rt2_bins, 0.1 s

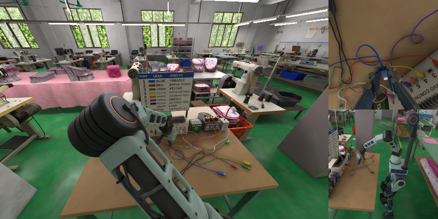R 514 27 127, 28 -21 -94, 58 82 -1, 17. Base. Head -6 32. Camera 9 126 722, 84 -9 -53, -10 -99 0

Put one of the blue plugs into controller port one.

0 137 149 128 128 128 150 255 128 128 128 128 128
